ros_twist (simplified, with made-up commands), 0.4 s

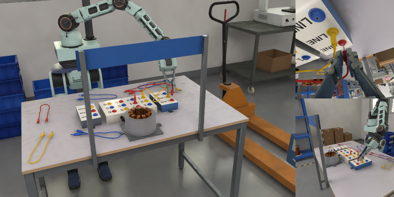R 574 446 901, 65 -14 -75, 21 98 0, 11. Base. Camera 1983 -203 1546, -86 31 -41, 35 94 -3

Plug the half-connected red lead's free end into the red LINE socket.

twist: {linear: {x: 0.005, y: -0.006, z: -0.024}, angular: {x: 0.00, y: 0.00, z: 0.00}}
gripper: {position: 0.000}
cmd_vel: {linear: {x: 0.000, y: 0.000}, angular: {z: 0.000}}
